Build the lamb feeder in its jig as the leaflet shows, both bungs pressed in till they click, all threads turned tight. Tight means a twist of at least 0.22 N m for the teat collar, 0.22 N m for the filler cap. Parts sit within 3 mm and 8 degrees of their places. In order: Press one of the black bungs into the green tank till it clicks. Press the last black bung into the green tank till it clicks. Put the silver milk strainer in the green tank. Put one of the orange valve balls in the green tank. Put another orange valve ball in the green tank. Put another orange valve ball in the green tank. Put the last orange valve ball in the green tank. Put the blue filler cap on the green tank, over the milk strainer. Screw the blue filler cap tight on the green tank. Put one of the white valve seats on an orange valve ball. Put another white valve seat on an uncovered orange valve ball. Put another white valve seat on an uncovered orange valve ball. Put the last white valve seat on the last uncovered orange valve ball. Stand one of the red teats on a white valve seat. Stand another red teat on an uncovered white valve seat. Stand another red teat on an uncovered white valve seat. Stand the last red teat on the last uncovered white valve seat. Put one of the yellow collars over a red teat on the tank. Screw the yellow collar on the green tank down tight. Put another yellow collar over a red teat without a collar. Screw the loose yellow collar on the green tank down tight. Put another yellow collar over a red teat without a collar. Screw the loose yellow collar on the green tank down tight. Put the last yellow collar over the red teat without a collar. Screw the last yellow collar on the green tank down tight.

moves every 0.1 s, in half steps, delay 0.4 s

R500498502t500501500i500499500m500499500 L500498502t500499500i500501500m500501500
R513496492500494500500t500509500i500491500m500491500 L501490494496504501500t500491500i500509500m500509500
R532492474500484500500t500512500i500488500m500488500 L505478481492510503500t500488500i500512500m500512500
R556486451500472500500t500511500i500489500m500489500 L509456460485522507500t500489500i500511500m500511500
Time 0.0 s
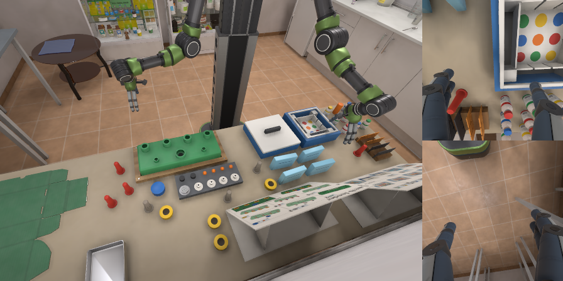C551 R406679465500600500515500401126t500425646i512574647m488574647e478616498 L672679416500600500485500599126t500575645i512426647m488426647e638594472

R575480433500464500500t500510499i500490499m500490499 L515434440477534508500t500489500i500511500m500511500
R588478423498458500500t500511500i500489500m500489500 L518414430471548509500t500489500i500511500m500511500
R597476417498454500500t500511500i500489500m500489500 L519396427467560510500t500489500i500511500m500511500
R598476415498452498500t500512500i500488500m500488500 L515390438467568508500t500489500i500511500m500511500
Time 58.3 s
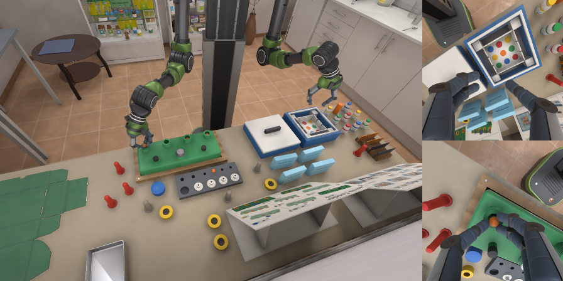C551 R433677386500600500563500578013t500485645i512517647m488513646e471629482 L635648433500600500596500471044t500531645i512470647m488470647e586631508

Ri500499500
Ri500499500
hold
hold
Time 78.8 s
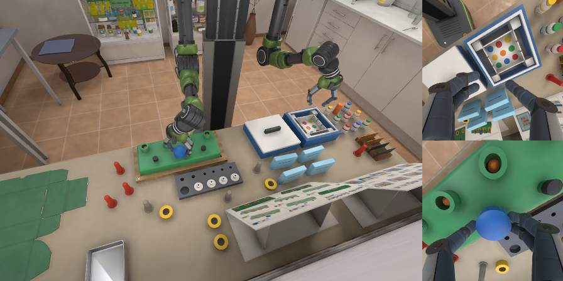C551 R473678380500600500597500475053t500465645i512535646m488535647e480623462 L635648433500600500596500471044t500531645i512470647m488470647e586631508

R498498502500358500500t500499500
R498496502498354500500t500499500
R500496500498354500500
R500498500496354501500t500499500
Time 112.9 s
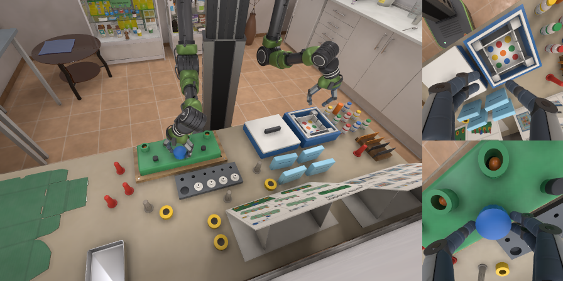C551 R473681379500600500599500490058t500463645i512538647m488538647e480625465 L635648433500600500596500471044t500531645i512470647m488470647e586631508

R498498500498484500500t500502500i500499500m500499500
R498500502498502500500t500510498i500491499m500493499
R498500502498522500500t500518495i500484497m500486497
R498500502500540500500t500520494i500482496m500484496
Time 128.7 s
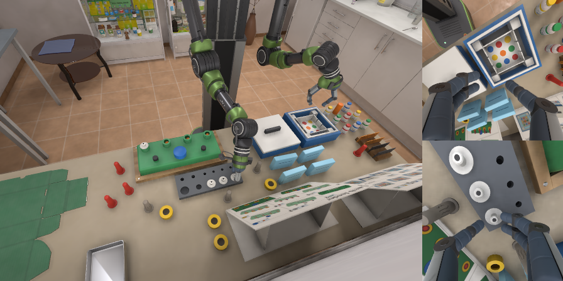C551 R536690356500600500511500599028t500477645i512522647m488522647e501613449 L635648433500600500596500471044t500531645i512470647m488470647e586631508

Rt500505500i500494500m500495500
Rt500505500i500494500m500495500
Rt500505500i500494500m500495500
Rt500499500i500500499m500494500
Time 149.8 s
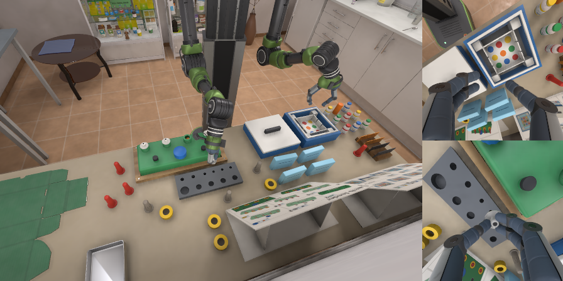C551 R506672371500600499527501596006t500490646i512513647m488512647e484627473 L635648433500600500596500471044t500531645i512470647m488470647e586631508

R421450592
R433468579
R446486563
R465506541
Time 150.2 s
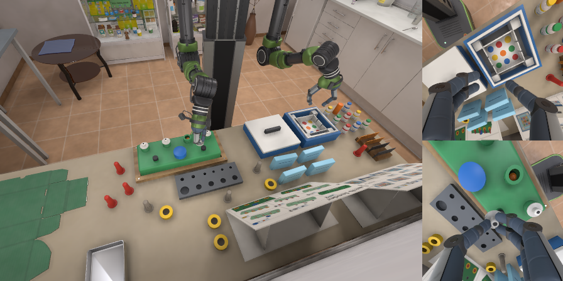C551 R492662388500600499527501596006t500490646i512513647m488512647e478630488 L635648433500600500596500471044t500531645i512470647m488470647e586631508

R481518520
R493520507
R498516502
hold
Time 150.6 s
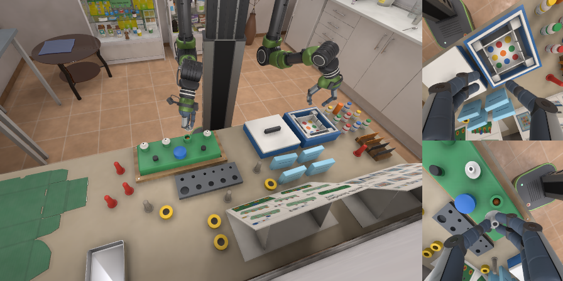C551 R482657400500600499527501596006t500490646i512513647m488512647e476631498 L635648433500600500596500471044t500531645i512470647m488470647e586631508

hold
hold
hold
R500522500
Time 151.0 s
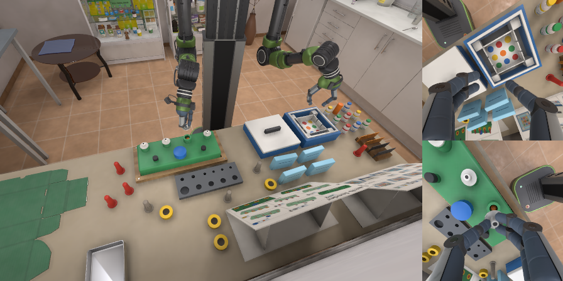C551 R480660401500600500527500596006t500490646i512513647m488512647e476631500 L635648433500600500596500471044t500531645i512470647m488470647e586631508

R502546498
R502564498
R500564500
R500556502
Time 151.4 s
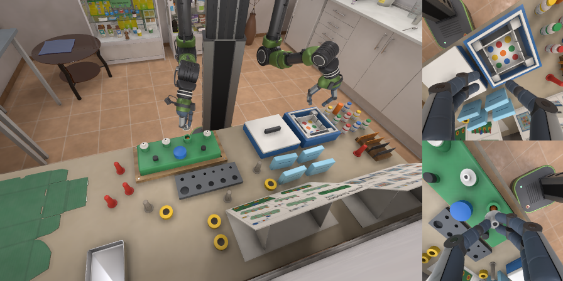C551 R480660401500600500527500596006t500490646i512513647m488512647e476631500 L635648433500600500596500471044t500531645i512470647m488470647e586631508

R498548502
R498536502
R498528502
hold
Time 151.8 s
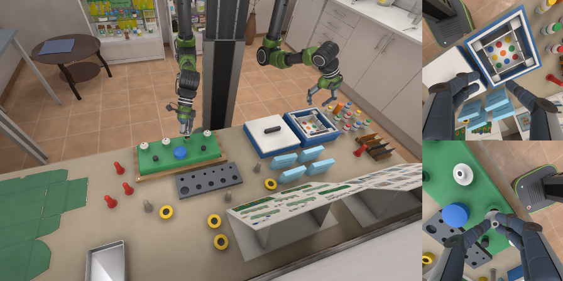C551 R480671401500600500527500596006t500490646i512513647m488512647e476631502 L635648433500600500596500471044t500531645i512470647m488470647e586631508

R500508502
hold
hold
hold
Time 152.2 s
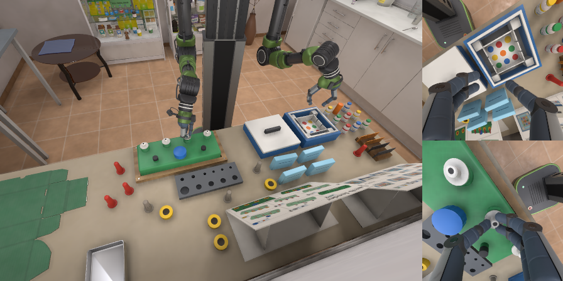C551 R480676401500600500527500596006t500490646i512513647m488512647e475631503 L635648433500600500596500471044t500531645i512470647m488470647e586631508

Rt500504499i500497499m500497499
Rt500501500i500499500m500500501
Rt500499500i500502500m500502500
Rt500497500i500503500m500503500
Rt500496500i500504500m500504500
Rt500490500i500508500m500508500
Rt500490499i500509500m500508499
Ri500505500m500507499
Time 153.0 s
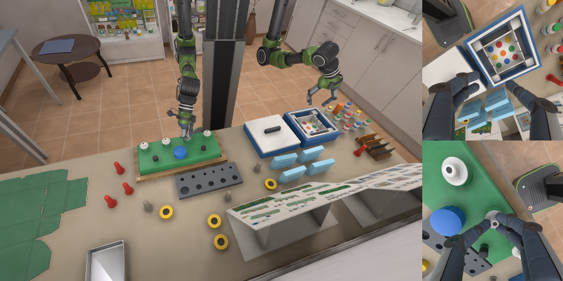C551 R480676401500600500527500596008t500488646i512514647m488513647e475631503 L635648433500600500596500471044t500531645i512470647m488470647e586631508

hold
Rt500499500m500501500
hold
hold
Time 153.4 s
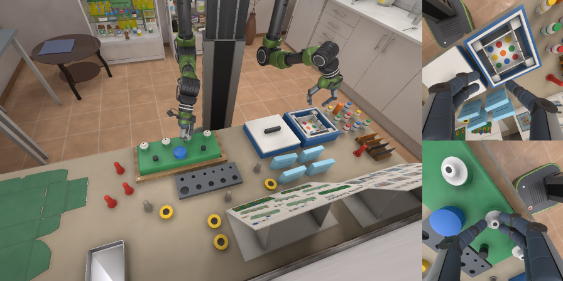C551 R480677401500600500527500596025t500479646i512522647m488520647e475631503 L635648433500600500596500471044t500531645i512470647m488470647e586631508

R494476499500502500500t500496500i500504500m500504500
R483454495500508500500
R454446480500512500500
R423454467500516500500
R396466454500518500500
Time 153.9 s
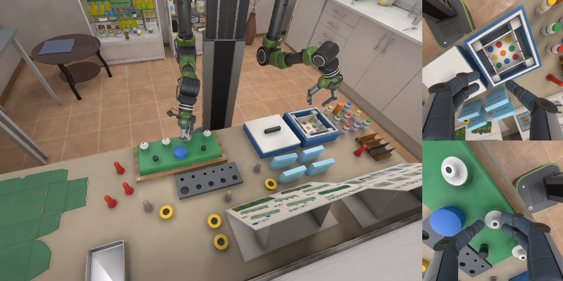C551 R480676401500600500527500596030t500476645i512523647m488523647e475631503 L635648433500600500596500471044t500531645i512470647m488470647e586631508

R380478447500520500500
R374484444500522500500
R372488444500522500500
R370494445500522502500
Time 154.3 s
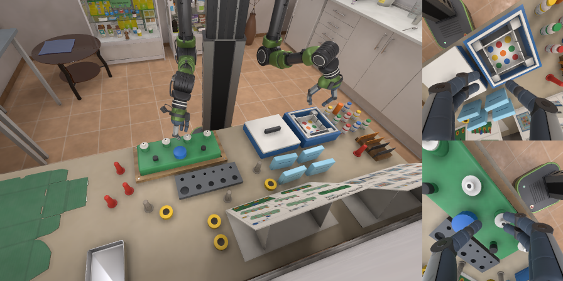C551 R470668396500600500534500594036t500473645i512526647m488526647e476631497 L635648433500600500596500471044t500531645i512470647m488470647e586631508

R370498445500520502500
R372506444498520502500
R372510444498520502500
R372516444498522502500
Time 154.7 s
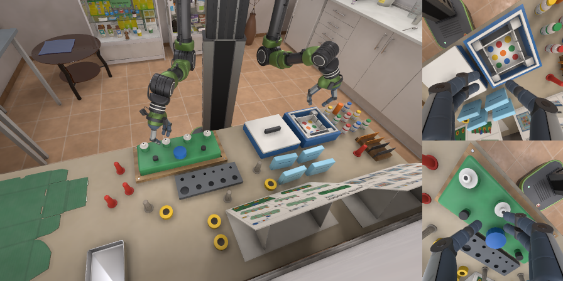C551 R449666386501600500546499589037t500473645i512526647m488526647e473630485 L635648433500600500596500471044t500531645i512470647m488470647e586631508

R374520444498522502500
R383524448498520502500
R394526452498518502500
R414530463498516502500
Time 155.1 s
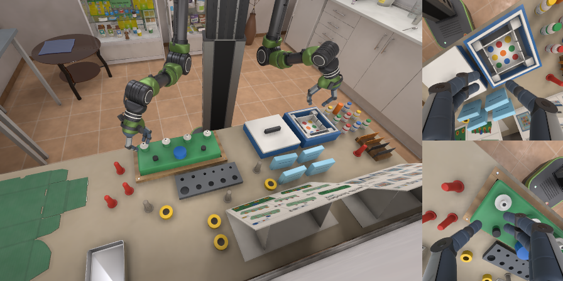C551 R428668377501600500556499583037t500473645i512526647m488526647e466626471 L635648433500600500596500471044t500531645i512470647m488470647e586631508

R436534473500512500500
R463532484500508500500
R484526493
R496516501
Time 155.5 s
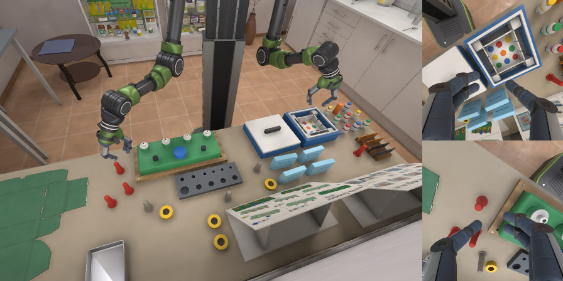C551 R410673368500600500564500576037t500473645i512526647m488526647e458621460 L635648433500600500596500471044t500531645i512470647m488470647e586631508

hold
hold
hold
hold
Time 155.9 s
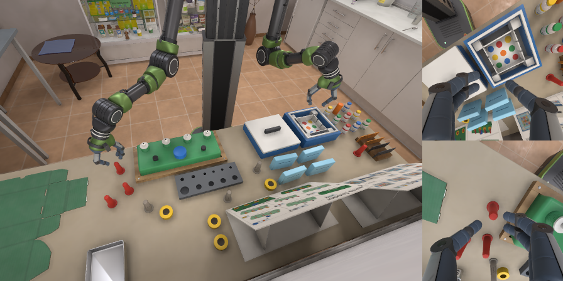C551 R405678366501600501567499574037t500473645i512526647m488526647e455618456 L635648433500600500596500471044t500531645i512470647m488470647e586631508

hold
hold
R502498502
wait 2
R502520500
R502542500
R502560500
R502564500498500500500
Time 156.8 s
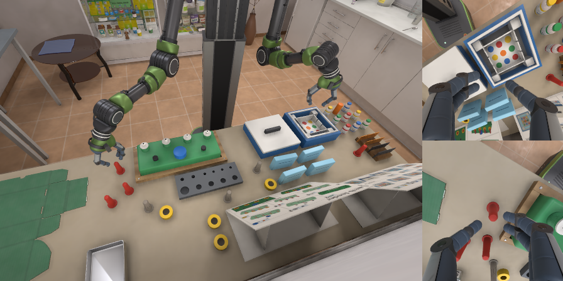C551 R405678366500600500567500574037t500473645i512526647m488526647e455618457 L635648433500600500596500471044t500531645i512470647m488470647e586631508

R500560500
R500552502
R500540502
R501530504
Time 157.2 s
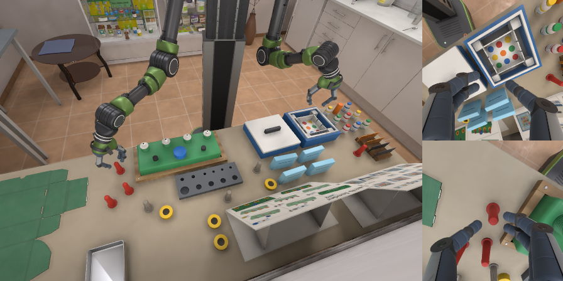C551 R405685366500600501567499574037t500473645i512526647m488526647e455618455 L635648433500600500596500471044t500531645i512470647m488470647e586631508

hold
hold
hold
Rt500504500i500495500m500496500
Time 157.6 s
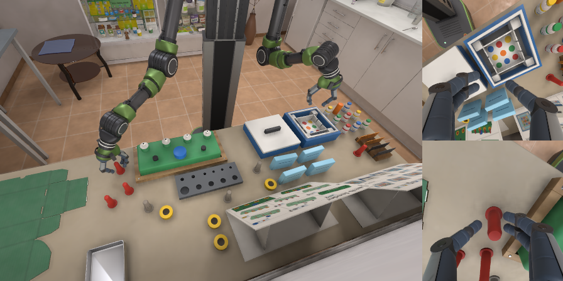C551 R405693365500600500567500574037t500473645i512526647m488526647e454617454 L635648433500600500596500471044t500531645i512470647m488470647e586631508

R502500502t500505500m500495500
Ri500495500
Rt500505500i500495500m500495500
Rt500505500i500495500m500495500
R500498502i500495500m500495500
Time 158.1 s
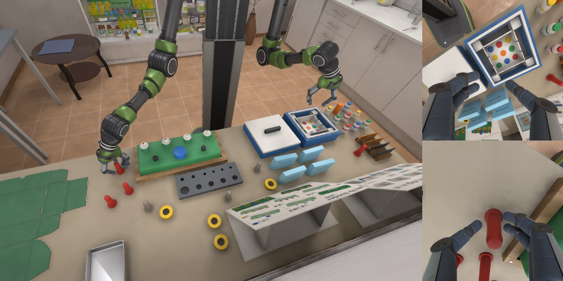C551 R405695366500600500567500574033t500474645i512524647m488525647e454617454 L635648433500600500596500471044t500531645i512470647m488470647e586631508

Rt500505500i500494500m500495500
Rt500499500i500499500m500495500
Rt500499500m500495500
Rt500502500i500497499m500499500
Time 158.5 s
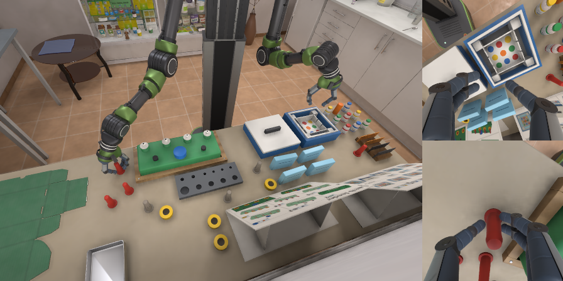C551 R405695366500600500567500574021t500480645i512519647m488519647e454617454 L635648433500600500596500471044t500531645i512470647m488470647e586631508

Rt500507498i500494498m500498499
Rt500510497i500492498m500497498
Rm500496498
Rm500495498
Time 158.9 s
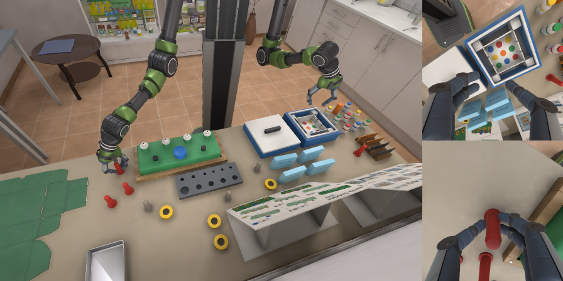C551 R405695366500600500567500574019t500480646i512518647m488514647e454617454 L635648433500600500596500471044t500531645i512470647m488470647e586631508

Ri500492497
hold
Rt500508497m500495498
hold
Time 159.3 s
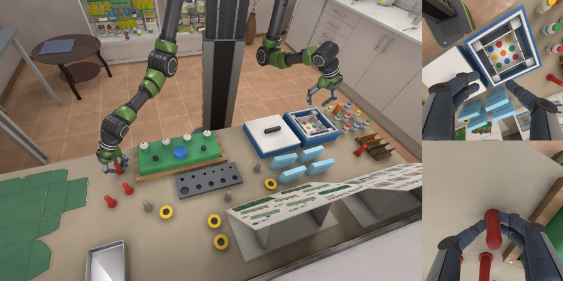C551 R405695365500600500567500574015t500483645i512517647m488515646e454617454 L635648433500600500596500471044t500531645i512470647m488470647e586631508

Rm500495498
R500498502
Ri500492497m500494498
hold
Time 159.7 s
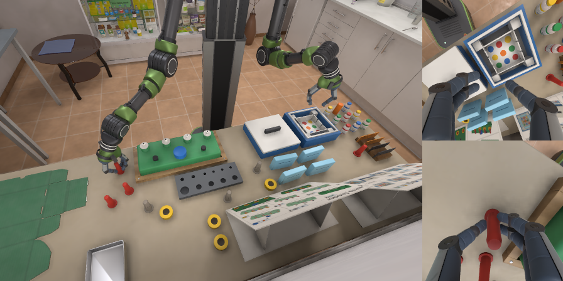C551 R405695366500600500567500574014t500484645i512516647m488514646e454617454 L635648433500600500596500471044t500531645i512470647m488470647e586631508

Rt500508497
R502488502
R505470505t500509497
R518448511i500492497
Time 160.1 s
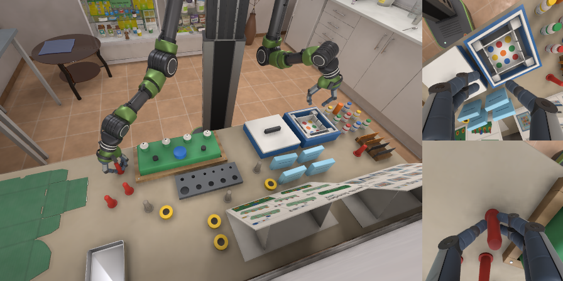C551 R405695366500600500567500574013t500484645i512515646m488513646e454617454 L635648433500600500596500471044t500531645i512470647m488470647e586631508

R536430518m500494498
R558418528i500491497
R576410537
R590406545
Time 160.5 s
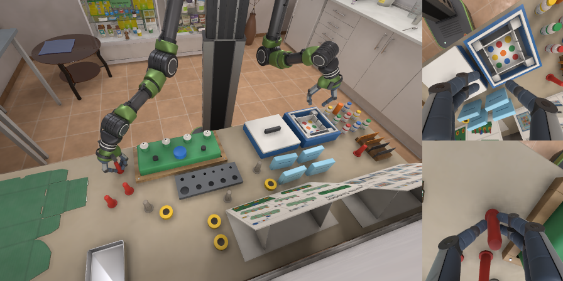C551 R406692366500600500567500574013t500484644i512515646m488513646e455618455 L635648433500600500596500471044t500531645i512470647m488470647e586631508

R596404549
R601404551
R603404550502500500500
R605410552
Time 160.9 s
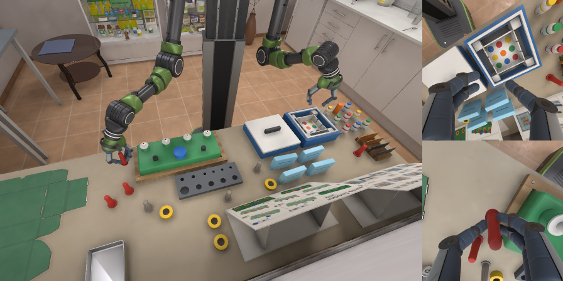C551 R417678371500600499567501574013t500485644i512515646m488513646e462623464 L635648433500600500596500471044t500531645i512470647m488470647e586631508

R611418553
R616432558
R623444559
R625458562
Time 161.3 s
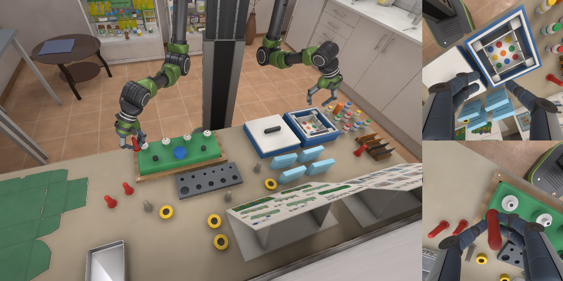C551 R433662379499600499567501574013t500485644i512515646m488513646e469627473 L635648433500600500596500471044t500531645i512470647m488470647e586631508

R630472564
R627482562
R621492559
R605500552
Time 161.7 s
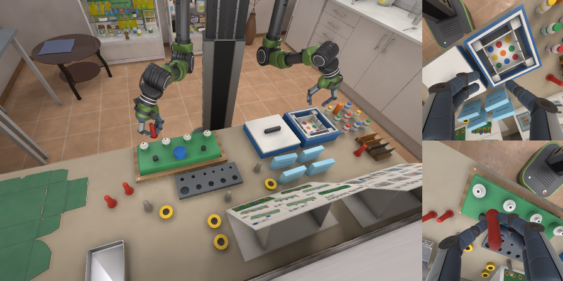C551 R453652388499600499567501574012t500485644i512515646m488513646e474629481 L635648433500600500596500471044t500531645i512470647m488470647e586631508

R585514543
R558522530
R532528517
R514526508
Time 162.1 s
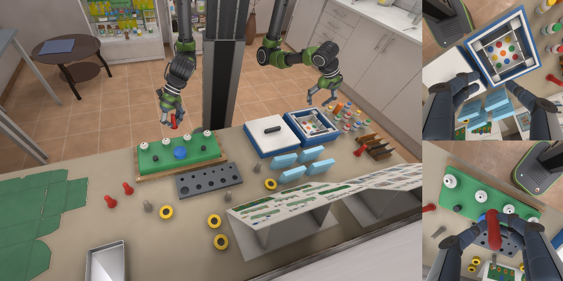C551 R473650398499600499567501574012t500485644i512515646m488513646e477630490 L635648433500600500596500471044t500531645i512470647m488470647e586631508

R505520503
R500512502
hold
hold
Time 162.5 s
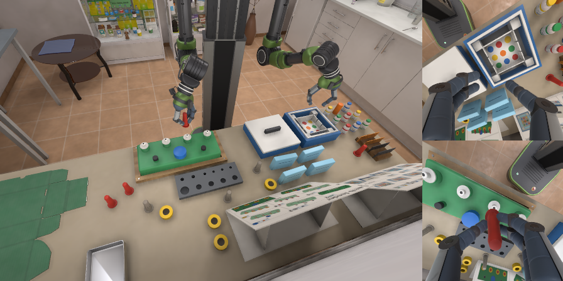C551 R480654401499600500567501574012t500485644i512515646m488513646e477631493 L635648433500600500596500471044t500531645i512470647m488470647e586631508

hold
hold
hold
R498500502
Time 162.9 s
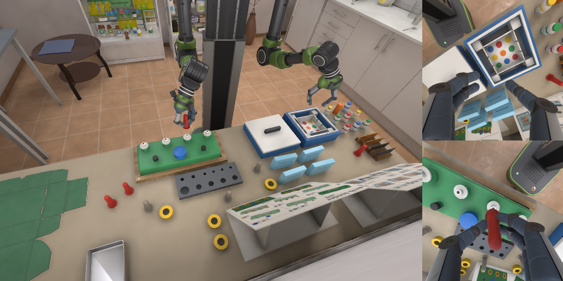C551 R480656401500600500567500574012t500485644i512515646m488513646e477631494 L635648433500600500596500471044t500531645i512470647m488470647e586631508

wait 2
R500524502
R502548500
R502566500
R502568500
R500562502
R498552502
R498540502
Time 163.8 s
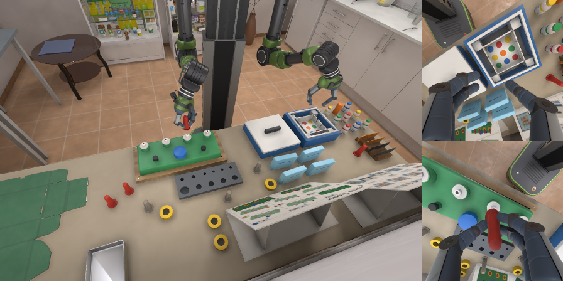C551 R480661401500600500567500574012t500485644i512515646m488513646e477631496 L635648433500600500596500471044t500531645i512470647m488470647e586631508

R498528502
R499522504
Ri500494499
hold
